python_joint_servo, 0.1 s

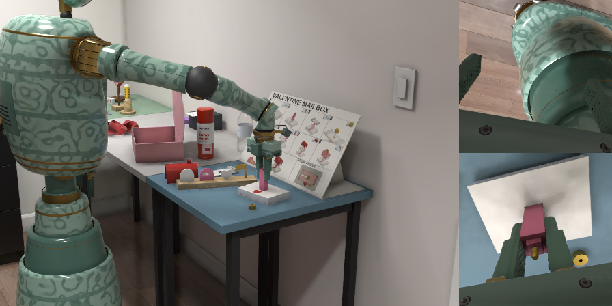R joints 83 53 -103 68 112 -77 29, 521 -428 851, 0 -1 -100, 16 -99 1, 21. L joints -34 6 -21 121 21 -99 51, 139 158 703, 0 0 -100, 0 -100 0, 110. Torso joints 357. Base. Camera -628 -1951 1484, 53 80 -28, 83 -55 0
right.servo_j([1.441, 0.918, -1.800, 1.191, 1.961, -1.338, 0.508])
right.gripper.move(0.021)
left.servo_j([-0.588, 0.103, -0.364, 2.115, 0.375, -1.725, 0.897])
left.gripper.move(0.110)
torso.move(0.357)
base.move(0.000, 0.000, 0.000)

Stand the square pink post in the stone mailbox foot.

right.servo_j([1.420, 0.906, -1.799, 1.170, 1.957, -1.322, 0.493])
right.gripper.move(0.000)
left.servo_j([-0.587, 0.102, -0.364, 2.116, 0.375, -1.729, 0.898])
